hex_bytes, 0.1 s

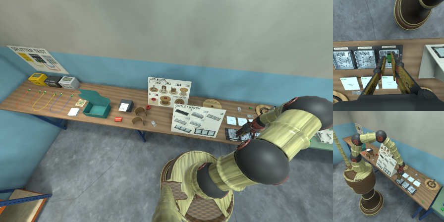R 624 929 304, -1 100 0, -99 -1 14, 16. Base. Camera 1883, 0 87 50, 100 0 0

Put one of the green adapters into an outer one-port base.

7F279E8AF80A808829ECF800800800
